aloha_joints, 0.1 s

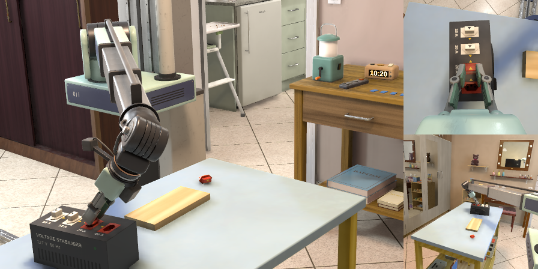R joints -52 88 284 280 -30 -112 125, 706 673 118, 13 -60 -79, -98 -21 0, 22. Torso joints 638. Base. Camera 1514 1700 686, -71 -63 -30, -66 75 -4
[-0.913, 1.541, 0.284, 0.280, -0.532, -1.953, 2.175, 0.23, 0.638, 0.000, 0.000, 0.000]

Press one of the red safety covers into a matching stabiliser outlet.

[-0.912, 1.525, 0.285, 0.281, -0.526, -1.940, 2.182, 0.00, 0.638, 0.000, 0.000, 0.000]
